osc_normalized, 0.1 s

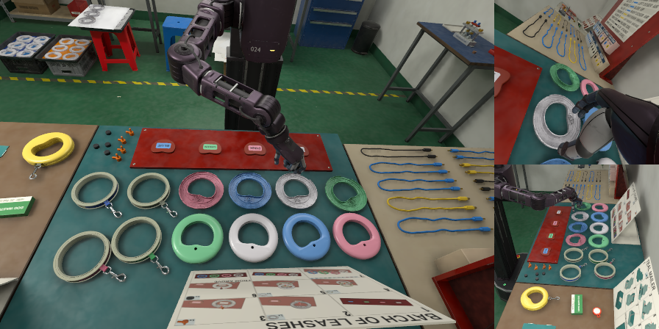R 553 50 107, 0 0 -100, 45 89 0, 50, tips 13 7 105, 20 69 106, 5 70 105, -8 34 55, -18 32 50. Base. Camera 992 -151 648, -63 11 -77, 6 99 10

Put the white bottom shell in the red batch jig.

[0.002, 0.001, -0.099, 0.000, 0.000, 0.000, -0.09, 0.000, 0.000, 0.000, 0.000, 0.000, 0.000, 0.000, 0.000, 0.000, 0.000, 0.000, 0.000, 0.000, 0.000, 0.000, 0.000, 0.000, 0.000]
